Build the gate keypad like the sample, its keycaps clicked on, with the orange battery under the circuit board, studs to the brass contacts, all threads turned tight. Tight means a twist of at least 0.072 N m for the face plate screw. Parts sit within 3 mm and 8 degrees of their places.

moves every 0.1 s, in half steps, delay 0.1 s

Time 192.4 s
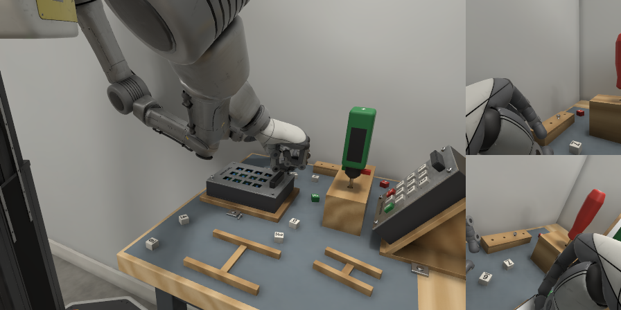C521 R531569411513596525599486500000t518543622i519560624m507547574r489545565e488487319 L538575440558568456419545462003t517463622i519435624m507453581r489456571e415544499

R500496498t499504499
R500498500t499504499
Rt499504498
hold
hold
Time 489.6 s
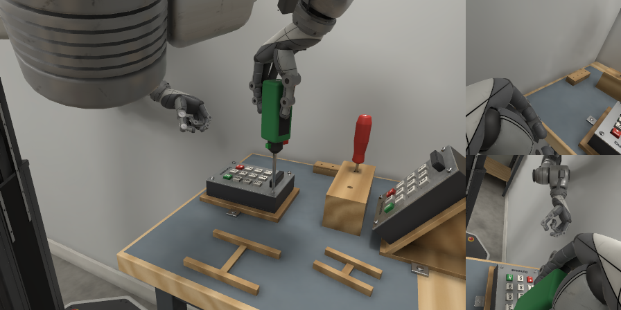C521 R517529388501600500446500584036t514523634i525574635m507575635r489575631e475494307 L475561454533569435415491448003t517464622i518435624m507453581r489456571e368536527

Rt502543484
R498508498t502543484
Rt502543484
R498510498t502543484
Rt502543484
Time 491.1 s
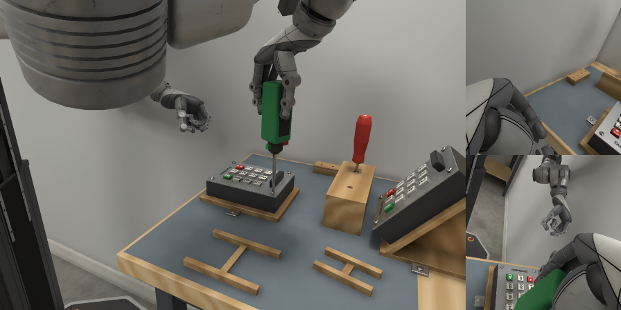C521 R517529388501600500446500584036t514523634i525574635m507575635r489575631e475495307 L475560454533569435415491448003t517464622i518435624m507453581r489456571e368536527

Rt502543484
Rt502543484
Rt502543484
Rt502543484
Rt502543483
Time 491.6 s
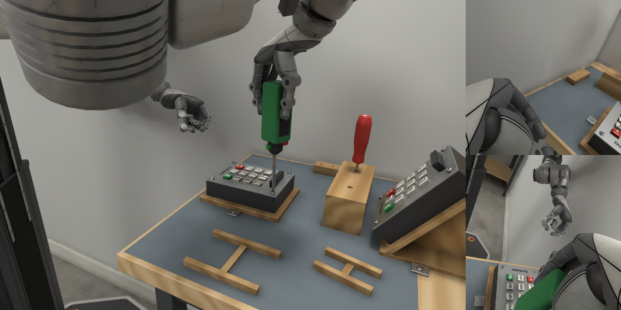C521 R517529388501600500446501584036t514523634i525574635m507575635r490576631e475495307 L475560454533569435415491448003t517464622i518435624m507453581r489456571e368536527

Rt502543483r500494498
R497508497t502543484
Rt502543484
Rt502543484
Rt502543484r500494499
Rt502543484
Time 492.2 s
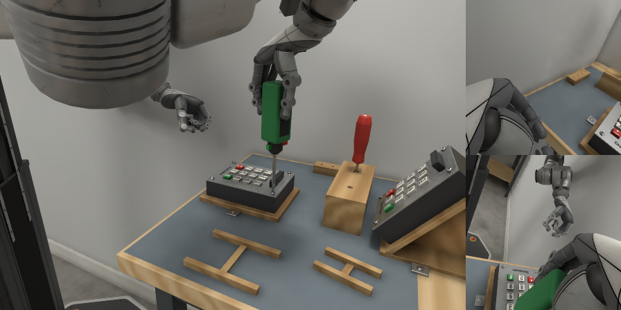C521 R517529388501600500445501583036t514523634i526573635m507576635r490576631e476494308 L475560454533569435415491448003t517464622i518435624m507453581r489456571e368536527

R498502498t502543484
R498496498500504502500t502543484
R497494497500492502500t502543483m498486495
R497492497500480500500t502543484
R498478502500484500500t502543484
R502462510t502543484r500494498
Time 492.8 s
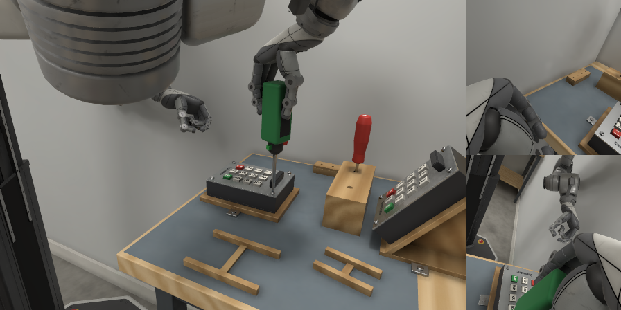C521 R517529388500600500437500577036t514523634i525574635m506575635r489575631e477494309 L475561454532569436415491448003t517464622i518435624m507453581r489456571e368536527

R517460539t502543484
R534470568t502543484
R544486589t502543484m500487496
R544500589t502543484
R531514567t502543484
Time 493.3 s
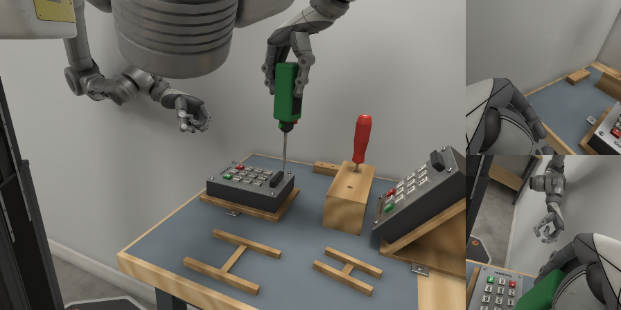C521 R525522403499600500436500577036t514523634i525574635m506575635r489575631e487491321 L475561454533569436415491448003t517464622i518435624m507453581r489456571e368536527

R517520539t502543484
R504512518t502543484
R498502502t502543484
Rt502543484
Rt502543484
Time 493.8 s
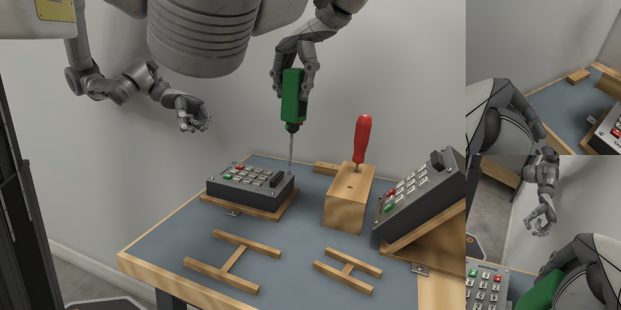C521 R529526411500600500436500577036t514523634i525574635m506575635r489575631e491492331 L475560454533569435415491448003t517464622i518435624m507453581r489456571e368536527

Rt502543484
Rt502543484
R498498498t502543484
R498502498t502543484m499487495
R500504498t502543484
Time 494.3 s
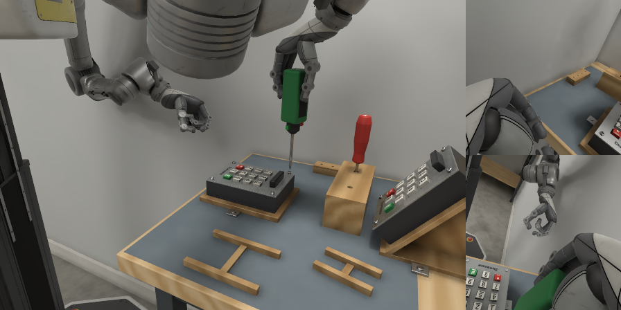C521 R530526411500600500436500577036t514523634i525574635m506575635r489575631e491492331 L475561454533569435415491448003t517464622i518435624m507453581r489456571e368536527

R498506498t502543484
R498508498t502543484r501495499
R498510500t502543484
R498508500t502543484
Rt502543484
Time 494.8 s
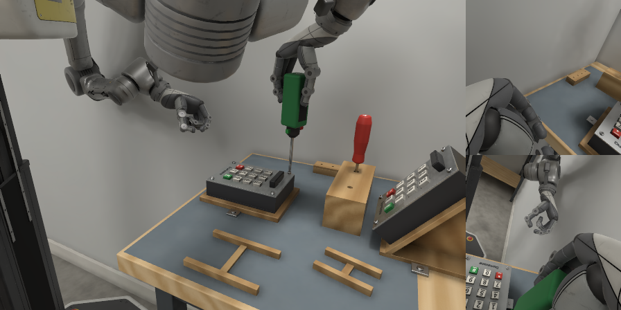C521 R530528411500600500436500577036t514523634i525574635m506575635r489575631e491493331 L475560454533569435415491448003t517464622i518435624m507453581r489456571e368536527

R498508498t502543484
R500510498t502543484
Rt502543484
Rt502543484
Rt502543484
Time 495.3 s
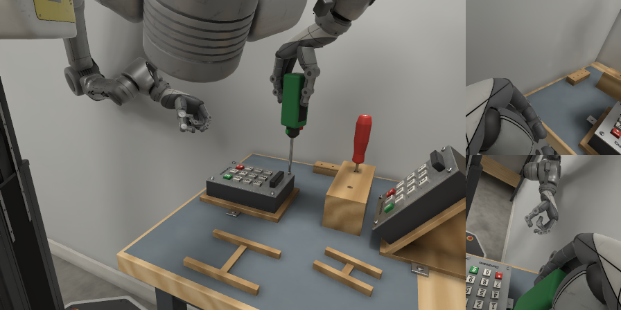C521 R530529411500600500436500577036t514523634i525574635m506575635r489575631e491493331 L475561454533569435415491448003t517464622i518435624m507453581r489456571e368536527

Rt502543484
Rt501543484
R498508498t501543484
Rt501543484
Rt501543484
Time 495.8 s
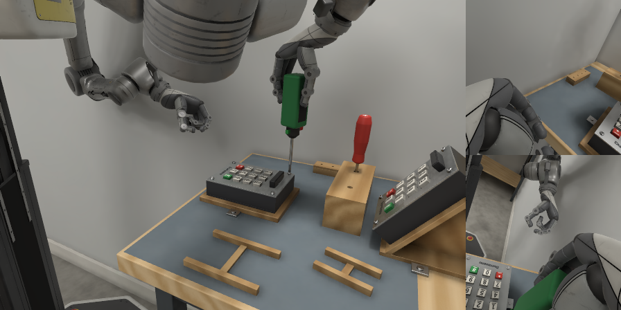C521 R530529411500600500436500577036t514523634i525574635m506575635r489575631e491493331 L475561454533569435415491448003t517464622i518435624m507453581r489456571e368536527

R498508498t501543484
Rt501543484
Rt501543484
R498508498t501543484
Rt501543484
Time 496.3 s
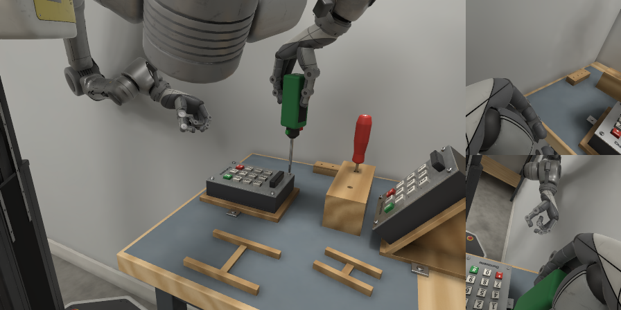C521 R530529411500600500436500577036t514523634i525574635m506575635r489575631e491493331 L475561454533569435415491448003t517464622i518435624m507453581r489456571e368536527

Rt501543484
Rt501543484
R500508498t501543484
Rt501543484
R498508498t501543484
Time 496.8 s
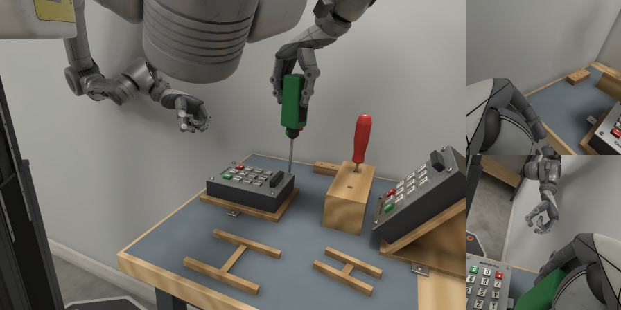C521 R530529411500600500436500577036t514523634i525574635m506575635r489575631e491493331 L475561454533569435415491448003t517464622i518435624m507453581r489456571e368536527

R498510498t501543484
Rt501543484
Rt501543484
Rt501543484
Rt501543484
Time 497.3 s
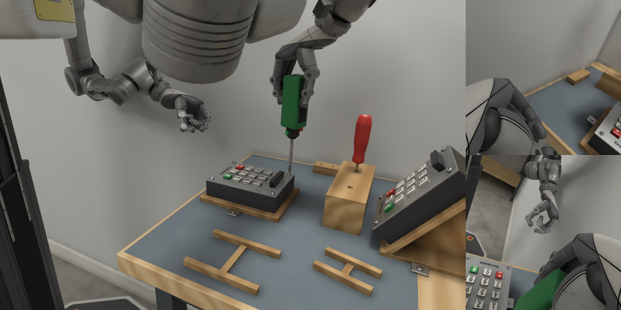C521 R530529411500600500436500577036t514523634i525574635m506575635r489575631e491494331 L475561454533569435415491448003t517464622i518435624m507453581r489456571e368536527

Rt501543484
R498510498t501543484m500487496
Rt501543484
Rt501543484
Rt500543484
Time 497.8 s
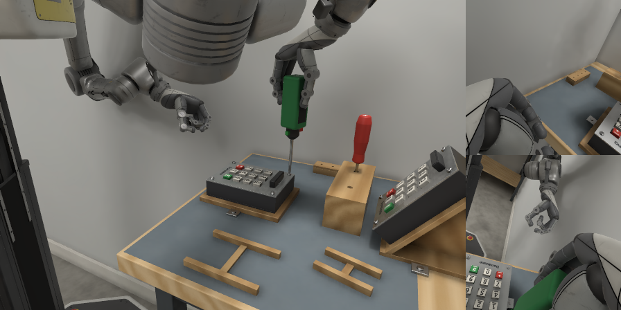C521 R530529411500600500436500577036t514523634i525574635m506575635r489575631e491494331 L475560454533569435415491448003t517464622i518435624m507453581r489456571e368536527

Rt500543484
Rt500543484r500494499
Rt500543484
Rt501543483
Rt501543483
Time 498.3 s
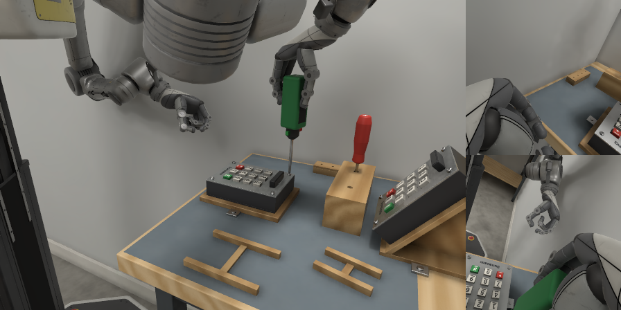C521 R530529411500600500435500576036t514523634i525573635m506575635r489575631e491494331 L475561454533569435415491448003t517464622i518435624m507453581r489456571e368536527

Rt501543484
Rt501543484
Rt501544484
Rt501544483
Rt501544483
Rt501543483
Rt501543483
Rt501543484
Rt501543484
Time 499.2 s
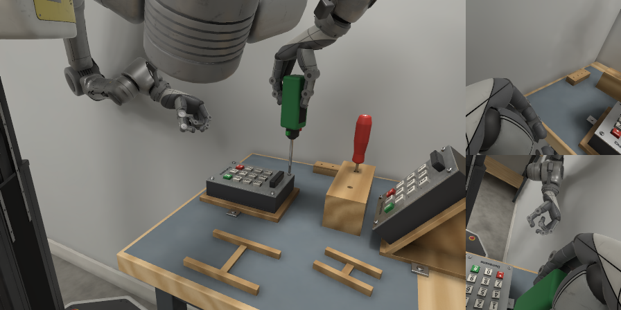C521 R530529411500600500435500576036t514522634i526573635m507575635r489576631e491493332 L475560454533569435415491448003t517464622i518435624m507453581r489456571e368536527

R500504498t501544484
R500498498t501544483
R499496496500494500500t501543484
R499494496500482500500t501543484
R501478496t501543484r500493498
R503458495500506500500t501543484
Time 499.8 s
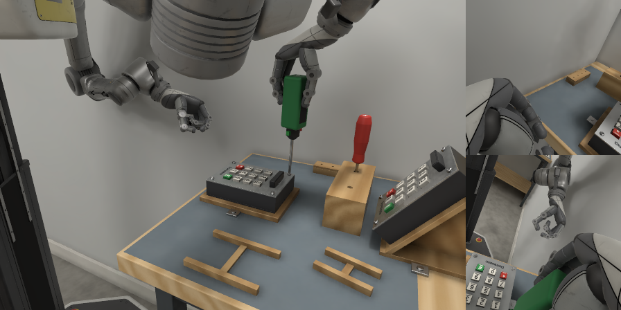C521 R530529410500600500429500570036t514523634i525574635m506575635r489575631e492493333 L475561454532569435415491448003t517464622i518435624m507453581r489456571e368536527

R515450484500532500500t501543484m500487495
R526454472500552500500t501543484
R535464464500562500500t501543484
R539472463500564500500t501543484
R541480464500566498500t501543484
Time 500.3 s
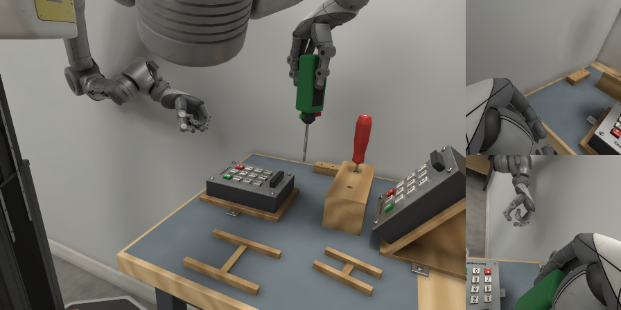C521 R537518404500600499461500592036t514523634i525574635m506575635r489575631e490489325 L475560454532569435415491448003t517464622i518435624m507453581r489456571e368536527

R540486467500566498500t501543484
R537490465502566498500t501543484
R539492463502566498500t501543484
R541498462500564498500t501543484
R543506462500560498500t501543484
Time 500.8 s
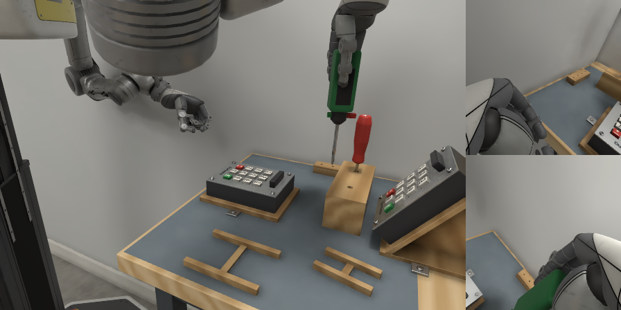C521 R549516394499600500522500598036t514523634i525574635m506575635r489575631e484490315 L475560454532569435415491448003t517464622i518435624m507453581r489456571e368536527

R534516470500546498500t501543484
R520522481500530498500t501543484
R507518492500514498500t501543484
Rt501543484
Rt501543484
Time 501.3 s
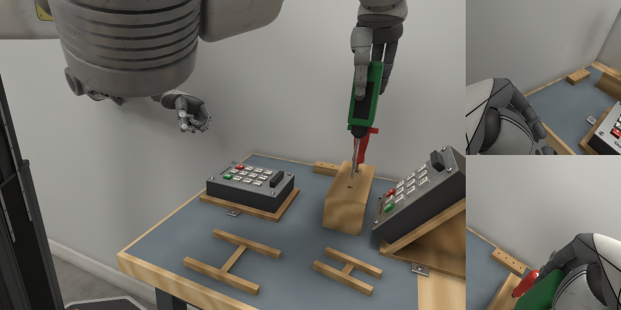C521 R556520388500600500550500586036t514523634i525574635m506575635r489575631e480493312 L475561454532569436415491448003t517464622i518435624m507453581r489456571e368536527

Rt500543484
R496498501t500543484
R498508500t500543484
R498520502t500543484
R497528503t500543484
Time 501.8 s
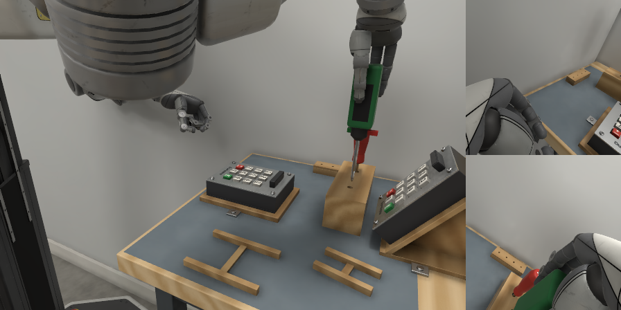C521 R555522388500600500550500587036t514523634i525574635m506575635r489575631e480494312 L475561454532569435415491448003t517464622i518435624m507453581r489456571e368536527

R496532501t500543484
R496540501t500543484
R496548501t500543484
R496562499t505544483r500495499
R499576496t505544483
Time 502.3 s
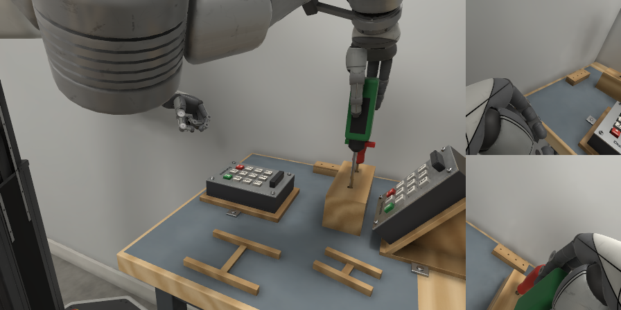C521 R554531389501600499550500587036t514522634i525573635m506575635r489574631e478498313 L474560454533569435415492448003t517464622i518435624m507453581r489456571e368535527

R505564497t505544483
R500522498t505544483
R492502500t505544483
Rt505544483r500494499
Rt505544483
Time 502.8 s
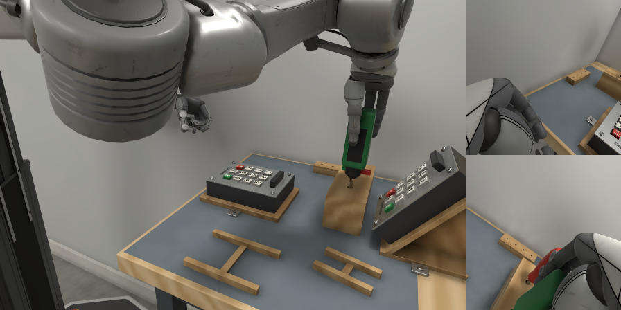C521 R555541388500600500550500587036t514522634i525574635m506575635r488575631e475502314 L475561454532569436415491448003t517464622i518435624m507453581r489456571e368536527

Rt505544483
Rt505544483
R498498500t505544483r501494498
Rt505544483
R496496499t505544483
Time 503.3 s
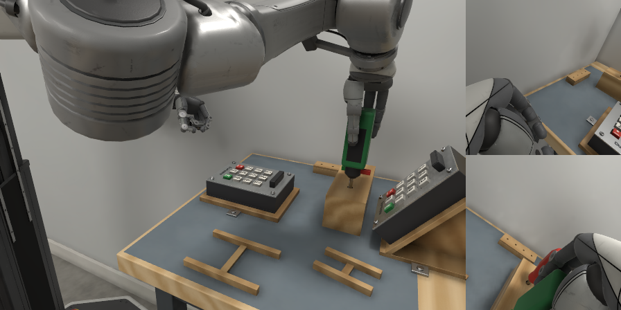C521 R556541389500600500550500587036t514522634i525574635m506575635r488574631e475502314 L475561454532569435415491448003t517464622i518435624m507453581r489456571e368536527

Rt505544483
Rt505544483
Rt505544483
Rt505544483
R496498501t502526494i499487497m500493498r500497499
Rt500502500i500499500m500499500r500499500
Rt500499500i500501500m500501500r500501500
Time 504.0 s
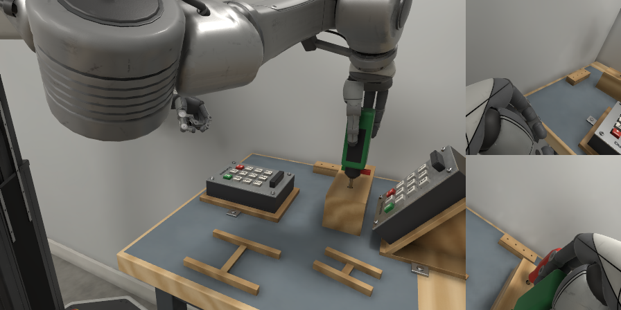C521 R555541388500600500550500587037t514522634i525574635m507575635r488575631e475502314 L475561454533569435415491448003t517464622i518435624m507453581r489456571e368536527

R498498500
Rt500500499i500501500m500501500r500501500
Ri500501500m500501500r500501500
Rt500497500i500504500m500505500r500505500
Rt499495500i500509500m500508500r500510500
Rt499493500i500511500m500510500r500511500
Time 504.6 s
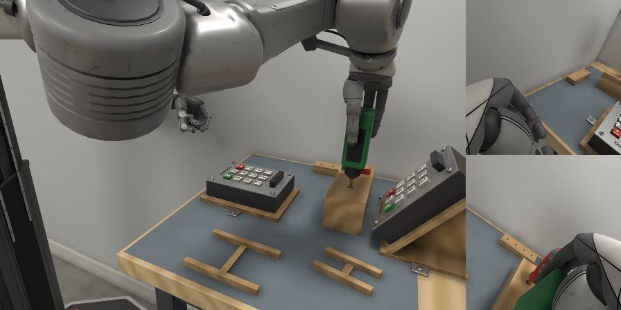C521 R555541388500600500550500587044t513518634i525578635m507579635r488578631e475502314 L475561454533569435415491448003t517464622i518435624m507453581r489456571e368536527

Rt499494500i500510500m500509500r500510500
hold
Rt500499500
hold
hold
R498488500
